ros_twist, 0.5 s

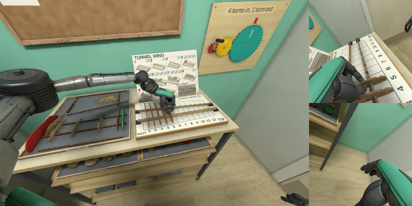R 301 -432 711, 0 0 -100, 100 0 0, 96, tips 15 -12 123, 21 106 124, 4 106 125, -13 107 122, -28 104 102. L 552 69 907, -17 -19 -97, -51 85 -8, 0, tips 15 -39 125, 16 -58 126, 7 -45 65, -10 -42 58, -22 -41 53. Base. Head 15 30. Camera 155 24 1279, 74 23 -63, 26 -96 -4

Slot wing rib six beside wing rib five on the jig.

right_twist: {linear: {x: 0.000, y: 0.000, z: 0.000}, angular: {x: 0.00, y: 0.00, z: 0.00}}
right_gripper: {position: 0.096}
right_thumb: {thumb_x: 0.000, thumb_y: 0.000, thumb_z: 0.000}
right_index: {index_x: 0.000, index_y: 0.000, index_z: 0.000}
right_middle: {middle_x: 0.000, middle_y: 0.000, middle_z: 0.000}
right_ring: {ring_x: 0.000, ring_y: 0.000, ring_z: 0.000}
right_little: {little_x: 0.000, little_y: 0.000, little_z: 0.000}
left_twist: {linear: {x: 0.000, y: 0.000, z: 0.000}, angular: {x: 0.00, y: 0.00, z: 0.00}}
left_gripper: {position: 0.004}
left_thumb: {thumb_x: 0.000, thumb_y: 0.011, thumb_z: 0.000}
left_index: {index_x: 0.001, index_y: -0.003, index_z: 0.000}
left_middle: {middle_x: 0.000, middle_y: 0.002, middle_z: 0.011}
left_ring: {ring_x: 0.000, ring_y: 0.002, ring_z: 0.013}
left_little: {little_x: 0.001, little_y: 0.002, little_z: 0.010}
cmd_vel: {linear: {x: 0.000, y: 0.000}, angular: {z: 0.000}}
head: {pan: 0.00, tilt: 0.00}
